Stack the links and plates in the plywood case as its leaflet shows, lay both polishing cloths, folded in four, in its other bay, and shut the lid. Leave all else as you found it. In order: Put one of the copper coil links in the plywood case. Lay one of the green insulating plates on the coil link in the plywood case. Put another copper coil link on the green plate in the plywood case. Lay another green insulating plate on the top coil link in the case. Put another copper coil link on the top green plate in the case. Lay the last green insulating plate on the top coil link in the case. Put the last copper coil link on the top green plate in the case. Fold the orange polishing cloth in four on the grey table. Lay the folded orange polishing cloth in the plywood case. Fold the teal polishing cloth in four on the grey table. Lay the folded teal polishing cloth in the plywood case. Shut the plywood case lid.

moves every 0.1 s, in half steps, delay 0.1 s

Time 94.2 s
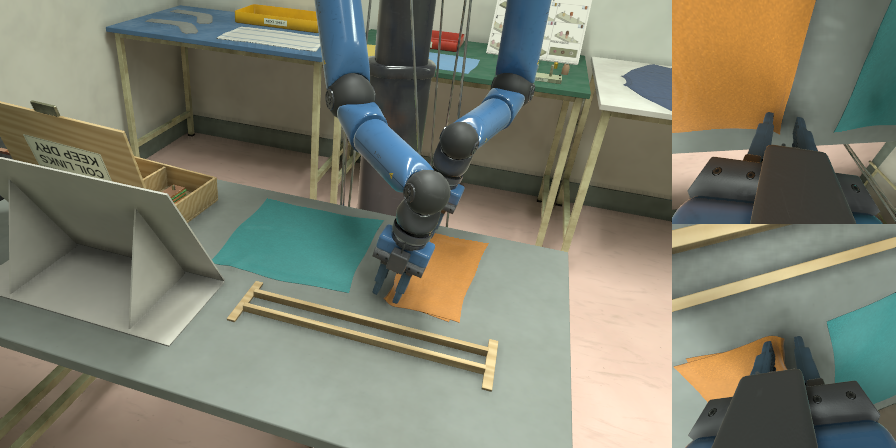C530 R534664467481598507409480536030e514592534 L558664526481598508409480537030e612599588

R494486506 L494484500
R487468511502496500540 L490466497500504500540
R493468517502474496540 L504464474496528500540
R504476526503448492540 L522472452492554497540
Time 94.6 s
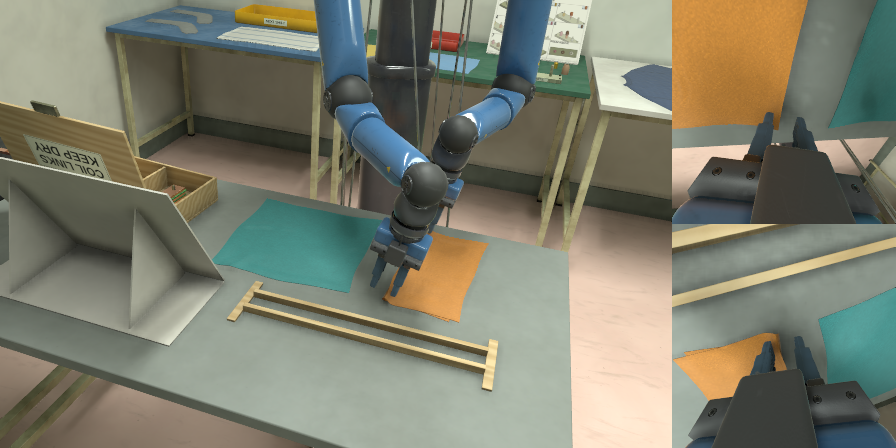C530 R533660469482598507407480532030e512593537 L557660525482598508411480541031e612599588

R511486535505432492540 L535478434490566495540
R517492537505426492540 L544482425490574495531
R521496540505424490530 L546486421490576495500
R523494542505424490500 L544488423490576495500
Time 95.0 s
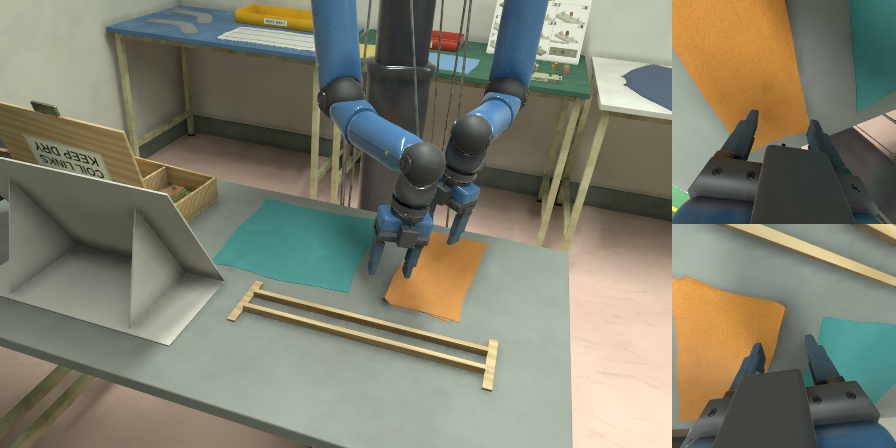C530 R536657477486599501403486481066e509597546 L565655510489599509443486581072e606600579

R527492544505424490500 L540488427490578493500
R530488548505424490500 L533488430488578493500
R538484553505424490500 L525488434488576495500
R542480553505428490500 L519490441490572495500
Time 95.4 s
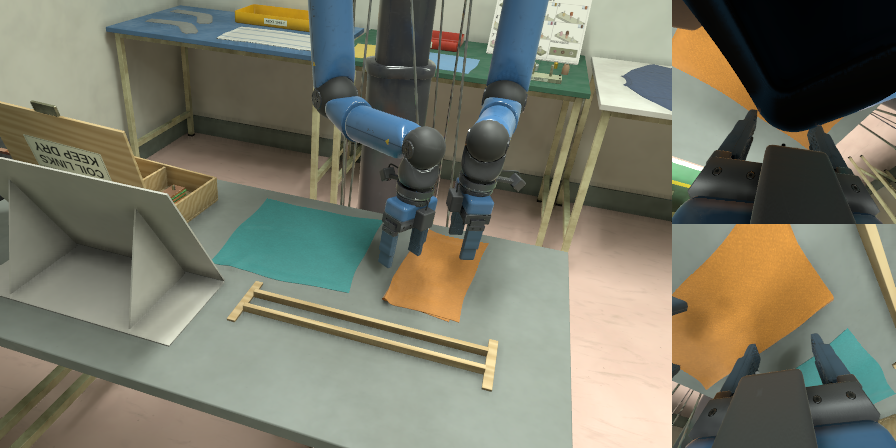C530 R541655485493600498425493435074e506599556 L572653496496600506491494599074e602599567

R537482545505442492500 L511492457492558495500
R526488532504460494500 L506496472494542498500
R515494515502478496500 L501498486496522500500
R504498504
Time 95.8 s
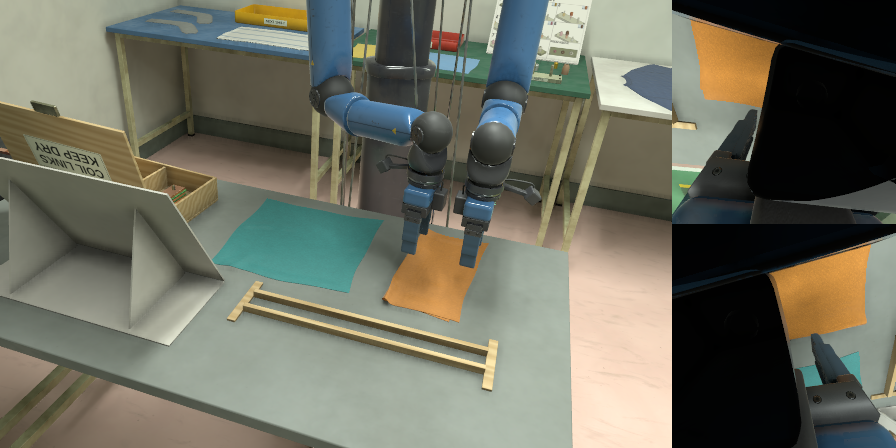C530 R549652495499600499462499408074e504600561 L575651485501600501537499593074e600598561

hold
hold
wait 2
R502522502500502500500 L500522502500502500500
R504544502502504500500 L498546504
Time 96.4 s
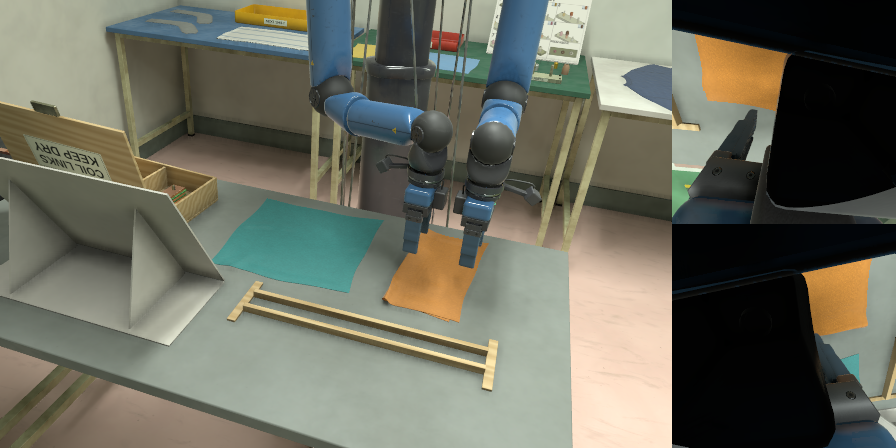C530 R550652495500600499463499407074e504600561 L575651485501600500537500593074e600598561

R504552502 L498554504500502500500
R504550502 L498550502
R502540502 L500540502
R500528500 L500528500
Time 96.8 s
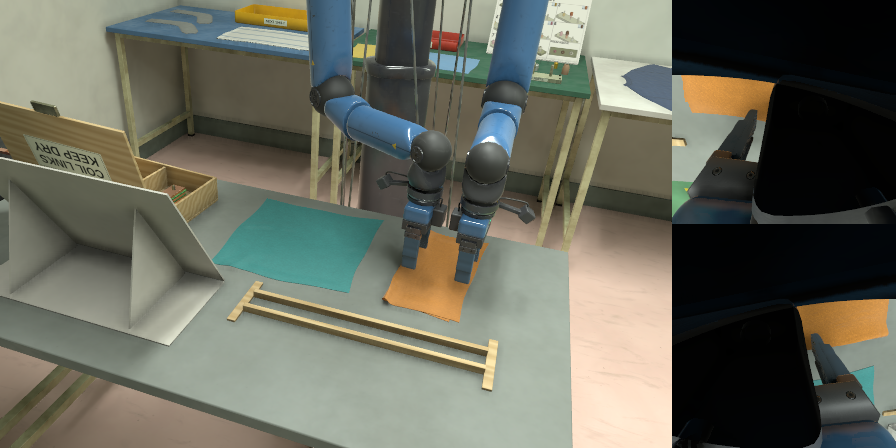C530 R550662496499600500461500408074e504600561 L575662486501600500539499592074e600598561

R500514500 L500514500
hold
R500504500500500500490 L500504500500500500490
R500504500500500500490 L500504500500500500490
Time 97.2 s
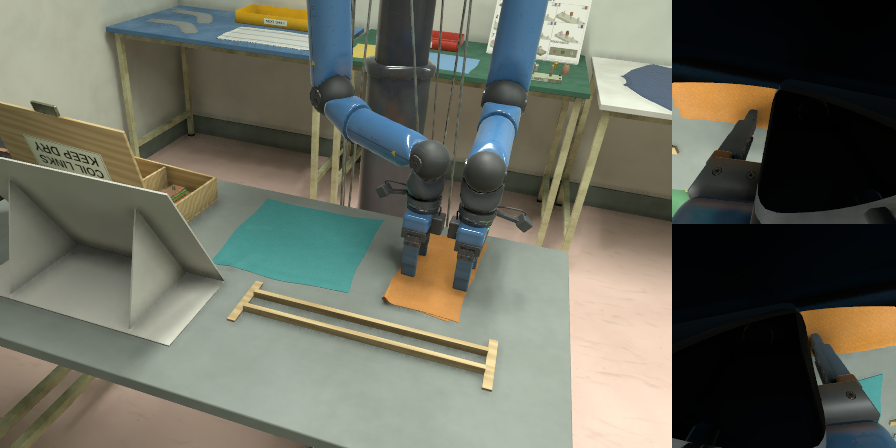C530 R550666496500600500461500408074e504599560 L575666486500600500539500592074e600598561

R500504502500500500490 L500504502500500500490
L500504502502500500490
R498504500500500500490 L502504500502500500490
R498504500500500500490 L502504500500500500490
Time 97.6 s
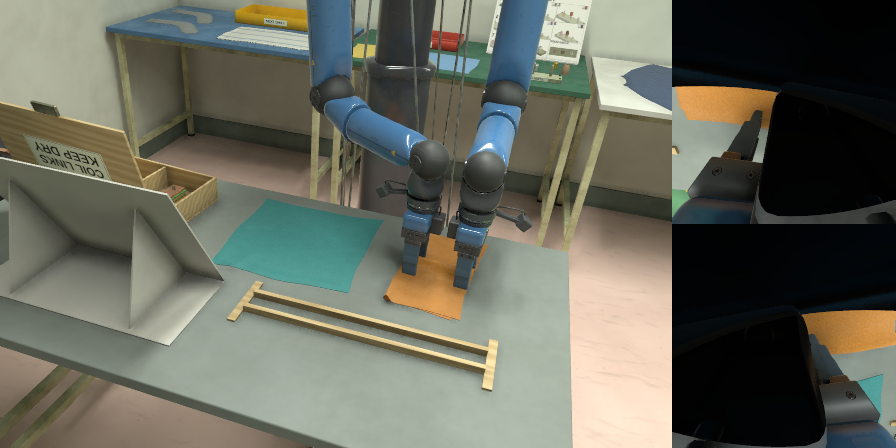C530 R551666496500600500461500408064e504599561 L574666486501600500539500592061e600598561

R498504500502500500490 L502504500500500500490
L500504502500500500490
R498504500500500502490 L500504500500500500490
R500504502500500502490 L500504500502500500490
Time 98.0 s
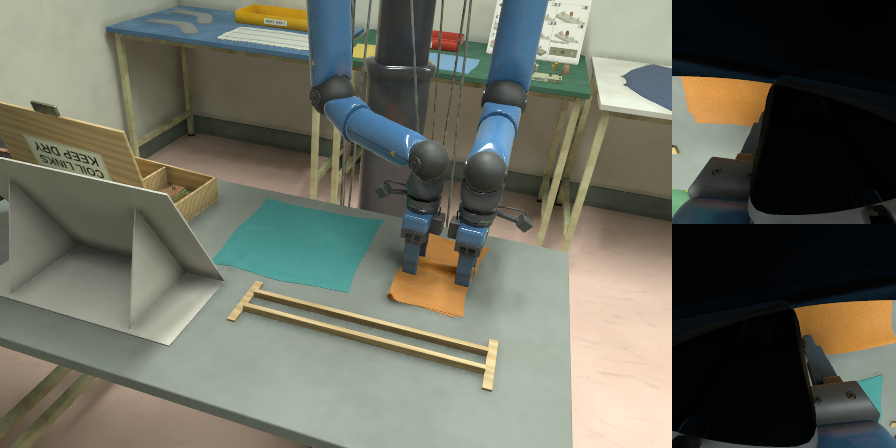C530 R550666496500600500461500408054e504599560 L575666486500600499539500592041e600598561

R500504502500500500490 L502504500502500500490
R498504500502500500490 L502504502500500500490
R498504500502500500490 L500504502500500500490
R498504500500500500490 L500504500500500500490
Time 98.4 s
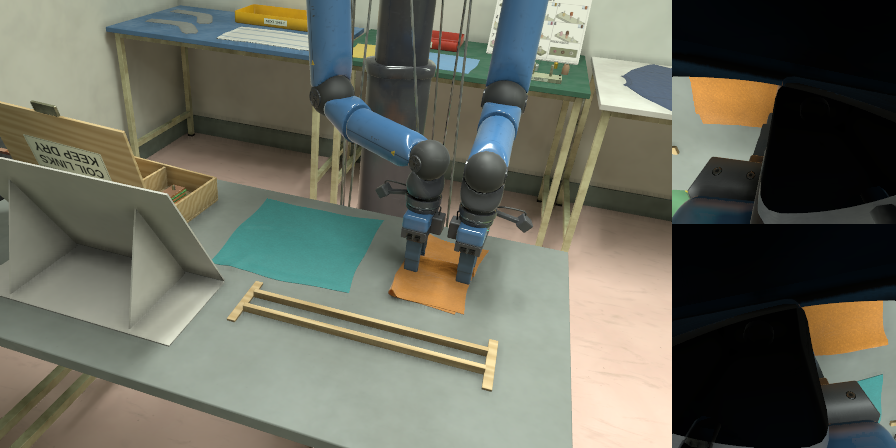C530 R551666496500600500461500408035e504599560 L575666486500600500539500592022e600598561

R498504502500500500490 L502504500500500500492
R498504502500500500490 L502504502502500500494
R500504502500500502490
R500504500502500502492
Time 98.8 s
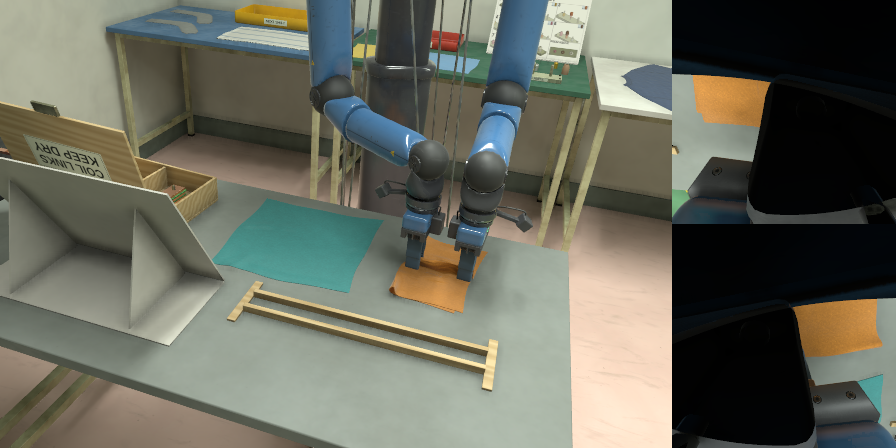C530 R551666496501600500461500408016e504600561 L575666486500600500539500592005e600598561

R498504500502500500494 L500504500
hold
hold
hold
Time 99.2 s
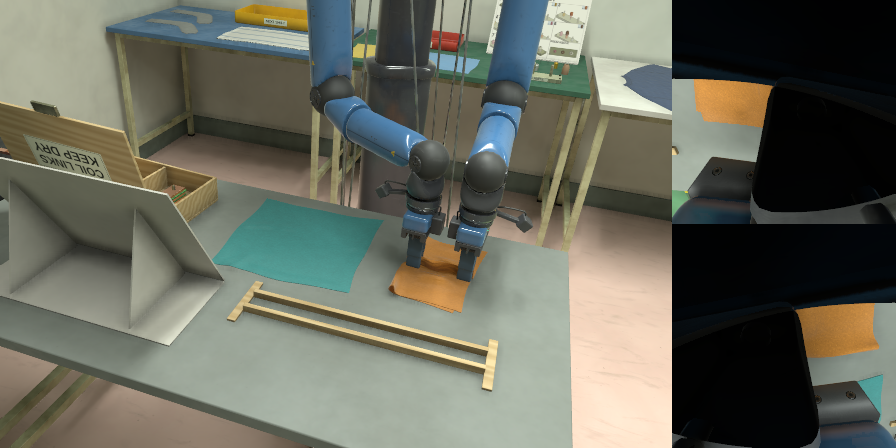C530 R551666496500600500461500408006e504599561 L575666486500600500539500592005e600598561

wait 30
R498480502494500504500 L500482500492500503500
R498456502485500507500 L500456500485500507500
R500434500479500508495 L500434500479500508500
R500420502475500510500 L500420500475500510500
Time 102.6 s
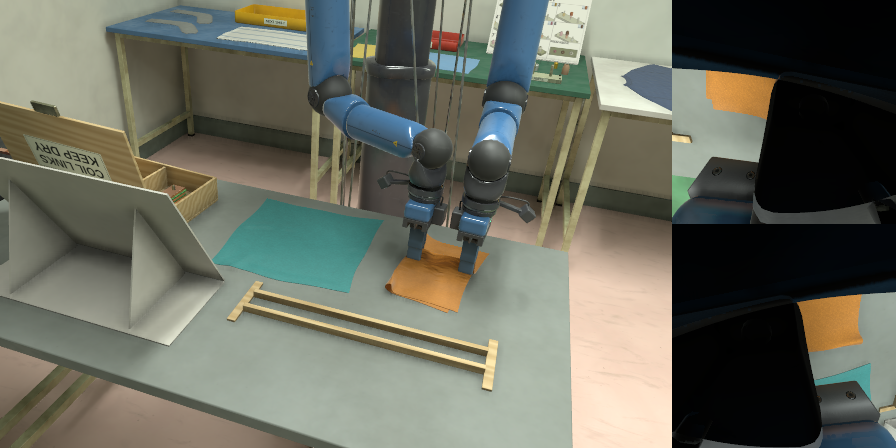C530 R550661496498600495461494408004e503600563 L575661486497600494539506592004e601599565

R498414502473502512500 L500414502473500510500
R494414498473500512500 L498414502473498510500
R483420493477490510500 L486422499477490508500
R469430486481482507500 L474430498482482505500
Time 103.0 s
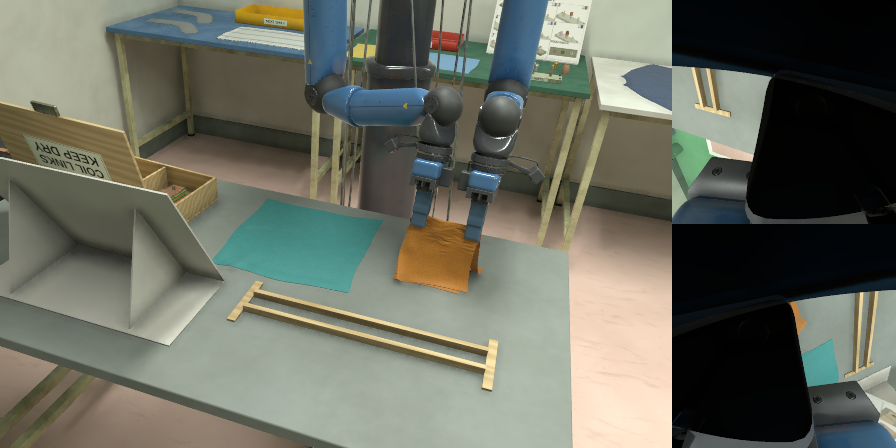C530 R550640496489596473464471412003e501600566 L574640486489596473536529589004e605600575

R452442476488472503500 L460442501486472503500
R440454471492464501500 L448452504490464501500
R436460467492460499500 L440458503492460499500
R436460467490460499500 L440458503492458499500
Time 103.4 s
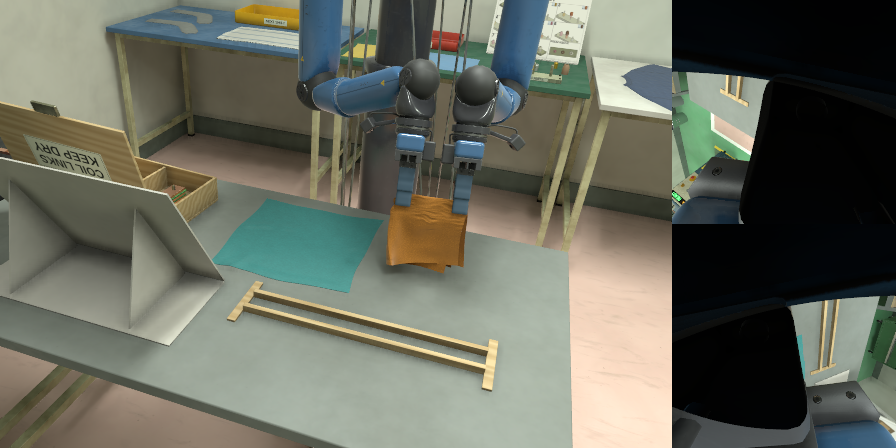C530 R538628491495593463486462408003e496600572 L564628486496592461514539591004e604600576

R438458467490458501500 L439458505492458499500
R440456467492458501500 L437458507494458502500
R442458468492460501500 L435458507494460502500
R444458470492460501500 L435460505494462500500
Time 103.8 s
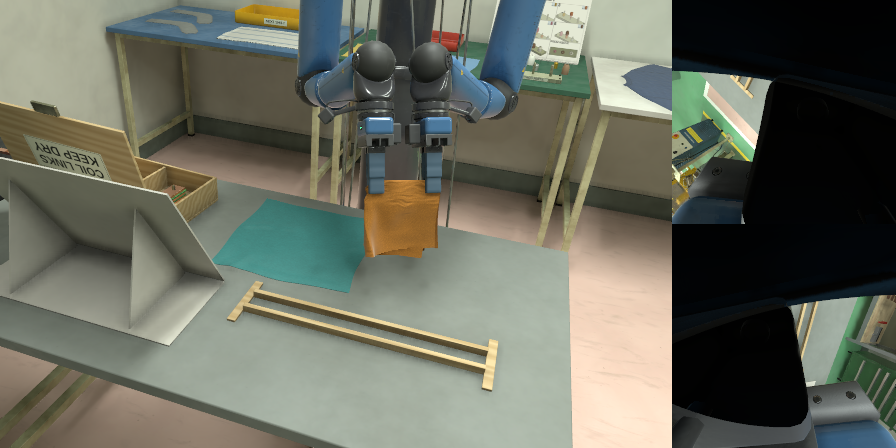C530 R524618483509590457514456411003e495600577 L550619488509590457485544588004e596599568

R454466476492466501500 L444466504494466500500
R467476481494474500500 L460474503494474500500
R483486491496484500500 L480486502498486500500
R496494498
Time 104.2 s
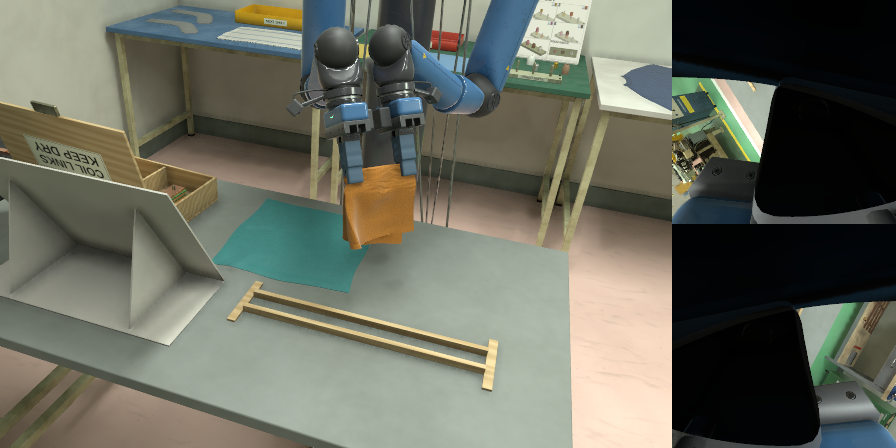C530 R515612478519588456534452419003e498600574 L539612489520588456465548580004e584596561

L502500500500500502500
R504500500500500502500
hold
hold
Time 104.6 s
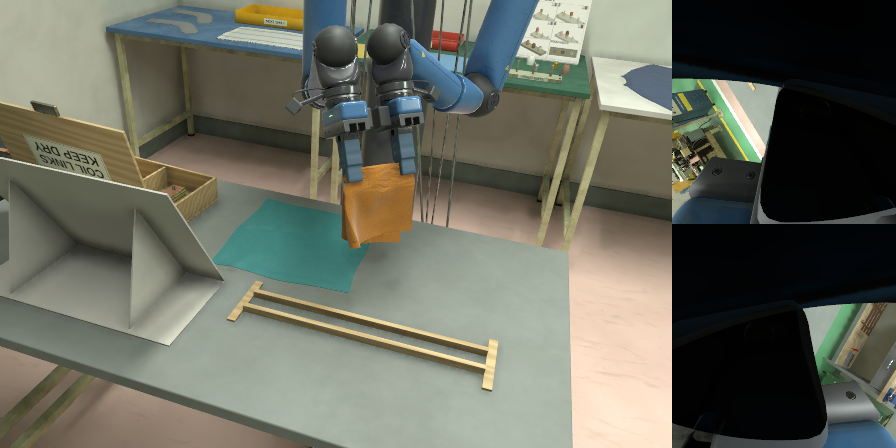C530 R515612478519588456535452420003e498600574 L540612489519588456465548580004e584595560

hold
hold
hold
B500499498
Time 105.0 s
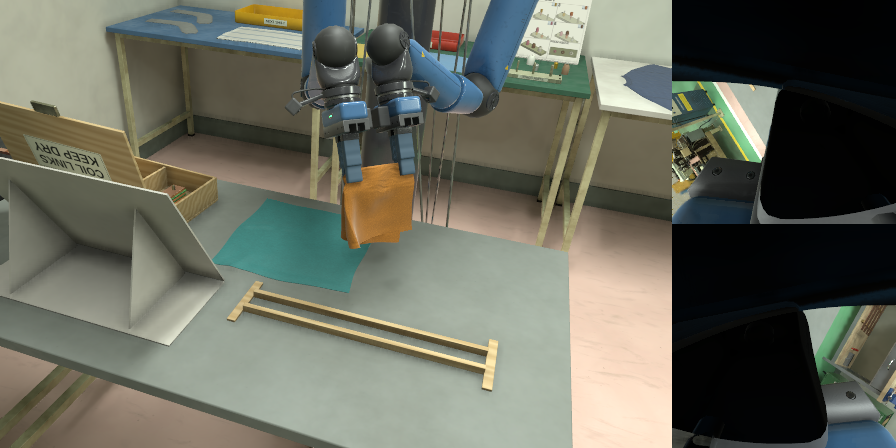C530 R515612478519588456535452420003e498600574 L539612489519588456465548580004e584595560

B497494492
B494486480
B490478468
B486472457
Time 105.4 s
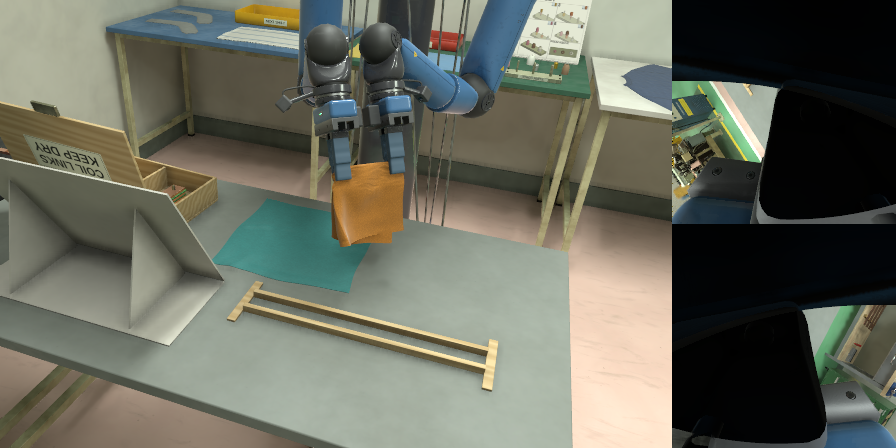C530 R508612481516588455532452418003e494600576 L532612490517588455468548582004e580595560

B483467450
B481464444
B480462441
B480462441
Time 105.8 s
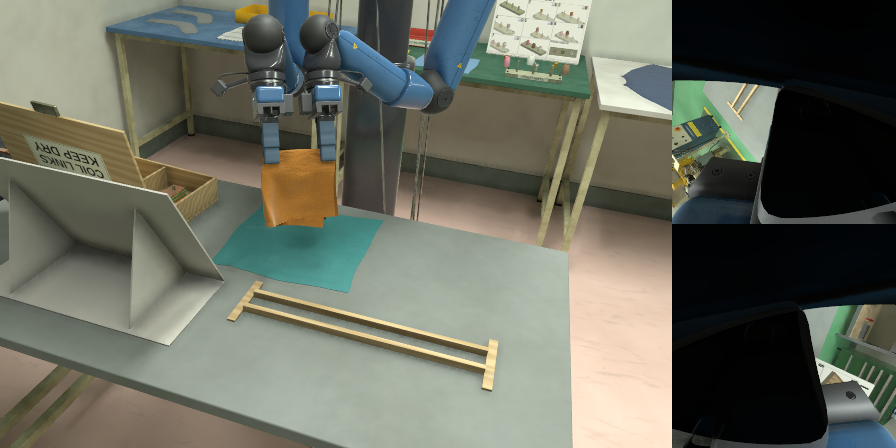C530 R477612494510588453520452415003e478600591 L503612500511588453480548585004e560595562

L502498502 B482465444
B484468449
B487473457
R504498499 B490479468
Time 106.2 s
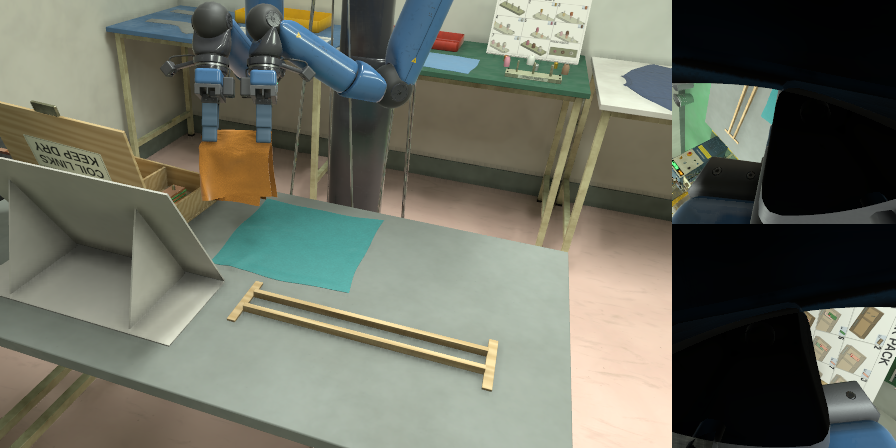C530 R445612516502588452505452413003e462600611 L471612517503588452495548588004e538595569

B493487479
B497494491
B498496493
B496490485
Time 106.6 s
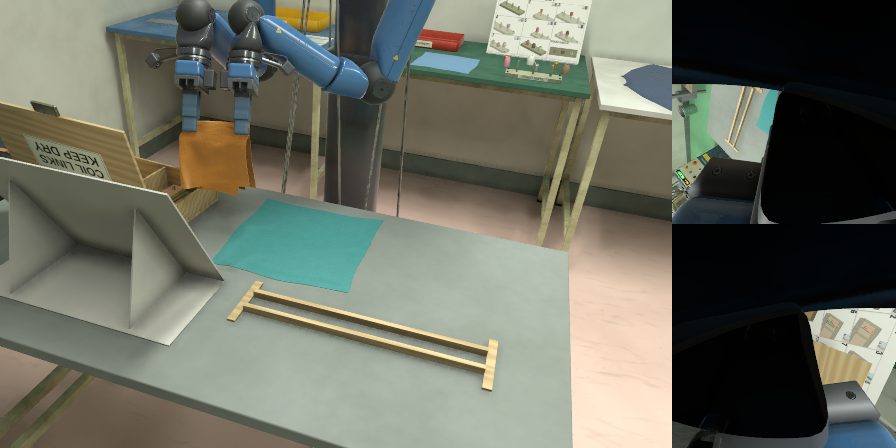C530 R432611527499588452499452412003e457600620 L459612526499588452501548588004e529595572

B492482473
B488474463
B485467455
B482463448
